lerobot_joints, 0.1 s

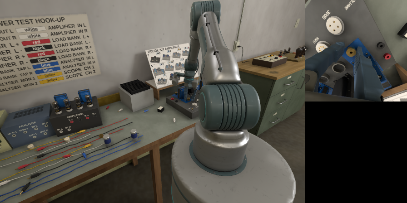R joints 52 52 89 6 36 14, 422 -480 58, 7 1 -100, 94 33 7, 31. Torso joints 253. Base. Camera -69 385 589, 61 -63 -49, -74 -67 -7
{"j1.pos": 52.2, "j2.pos": 52.4, "j3.pos": 89.5, "j4.pos": 6.0, "j5.pos": 36.2, "j6.pos": 13.9, "grip.pos": 35, "t1.pos": 253.3, "forward.pos": 0.0, "left.pos": 0.0, "turn_left.pos": 0.0}

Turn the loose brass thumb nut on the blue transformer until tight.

{"j1.pos": 52.4, "j2.pos": 52.6, "j3.pos": 89.1, "j4.pos": 6.4, "j5.pos": 38.3, "j6.pos": -13.5, "grip.pos": 35, "t1.pos": 253.3, "forward.pos": 0.0, "left.pos": 0.0, "turn_left.pos": 0.0}
